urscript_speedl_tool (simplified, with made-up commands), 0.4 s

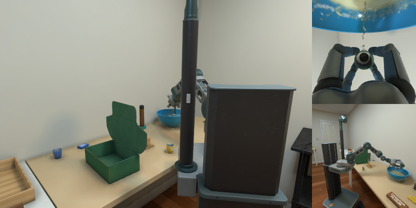R 149 301 1587, -2 28 96, -69 -70 19, 41, tips 0 -29 157, 30 0 157, 0 31 156, -30 0 157. Base. Camera 504, 0 20 98, 100 0 0

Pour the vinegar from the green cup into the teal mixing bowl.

speedl(in_tool([-0.015, 0.018, -0.016, -0.45, -0.42, -0.07]), a=5)
rq_move(214)
set_thumb([0.000, 0.000, 0.000])
set_index([0.000, 0.000, 0.000])
set_middle([0.000, 0.000, 0.000])
set_ring([0.000, 0.000, 0.000])
set_base([0.000, 0.000, 0.000])
